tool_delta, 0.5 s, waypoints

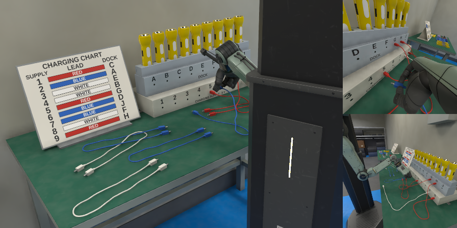R 168 519 1411, -33 91 26, 64 1 77, 1, tips 22 41 128, 25 68 131, 8 54 76, -14 51 68. Base. Camera 599, -3 40 92, 100 7 0

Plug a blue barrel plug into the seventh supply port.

R473645524486500527499t503519489i503481487m500500500r500499501 B500500500
